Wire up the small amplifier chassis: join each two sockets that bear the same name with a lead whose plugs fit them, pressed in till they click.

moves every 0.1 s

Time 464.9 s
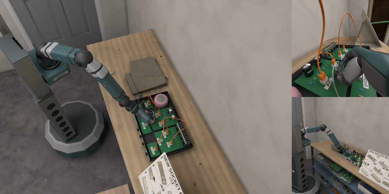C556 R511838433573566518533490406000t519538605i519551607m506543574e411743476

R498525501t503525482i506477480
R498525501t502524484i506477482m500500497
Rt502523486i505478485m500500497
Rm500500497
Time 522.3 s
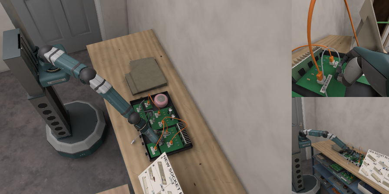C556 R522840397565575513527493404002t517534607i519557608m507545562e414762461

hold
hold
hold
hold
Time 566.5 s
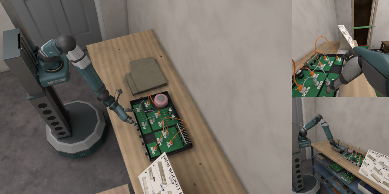C556 R479815422574566509519492402069t515488623i515601625m507543574e395710472

R486477497
R491485499500501501500
R496494499
hold
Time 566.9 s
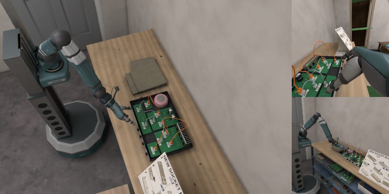C556 R475808421574567508517493402069t515488623i515601625m507543574e390705474

hold
R500500500
hold
hold
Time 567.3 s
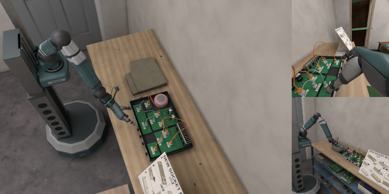C556 R475808421574567508517493402069t515488623i515601625m507543574e390705474

hold
hold
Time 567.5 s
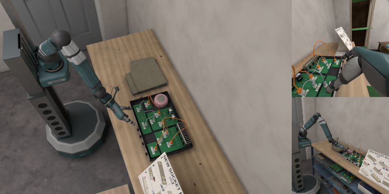C556 R475808421574567508517493402069t515488623i515601625m507543574e390705474

hold
hold
hold
hold
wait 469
done
